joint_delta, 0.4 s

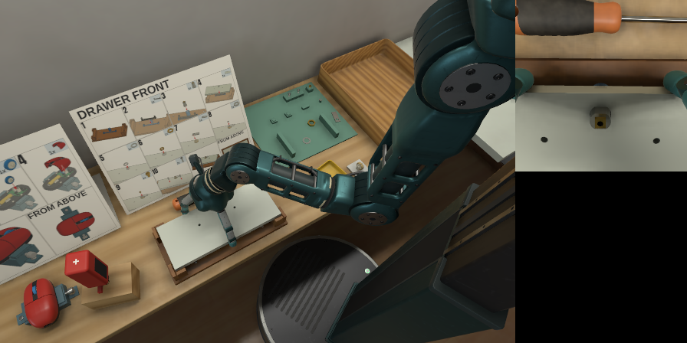R joints -22 -7 112 8 -64 166, 381 135 55, 3 -1 -100, -82 -57 -2, 141, tips 0 -74 155, 60 35 156, -82 47 147. Torso joints 720. Base. Camera 103 384 831, 28 -45 -85, -82 -57 3

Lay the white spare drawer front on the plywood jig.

R501500498501502499506t500468483i531518484m489507491 B500500500
